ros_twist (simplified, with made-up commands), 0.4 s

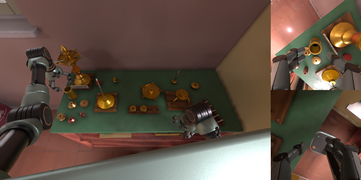R 262 -286 85, 1 -1 -100, -91 -41 0, 51, tips 0 -35 146, 12 33 146, -12 34 147. L 629 349 143, 0 0 -100, 67 -74 0, 58, tips 0 39 145, 12 -37 147, -12 -37 147. Base. Camera 121 -12 770, 53 -9 -84, -17 -99 0

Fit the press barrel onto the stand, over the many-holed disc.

right_twist: {linear: {x: -0.001, y: 0.001, z: -0.001}, angular: {x: 0.00, y: 0.00, z: 0.00}}
right_gripper: {position: 0.052}
right_thumb: {thumb_x: 0.000, thumb_y: 0.000, thumb_z: 0.000}
right_index: {index_x: 0.000, index_y: 0.000, index_z: 0.000}
right_middle: {middle_x: 0.000, middle_y: 0.000, middle_z: 0.000}
left_twist: {linear: {x: -0.001, y: 0.001, z: -0.026}, angular: {x: 0.00, y: 0.00, z: 0.00}}
left_gripper: {position: 0.059}
left_thumb: {thumb_x: 0.000, thumb_y: 0.000, thumb_z: 0.000}
left_index: {index_x: 0.000, index_y: 0.000, index_z: 0.000}
left_middle: {middle_x: 0.000, middle_y: 0.000, middle_z: 0.000}
cmd_vel: {linear: {x: 0.000, y: 0.000}, angular: {z: 0.000}}
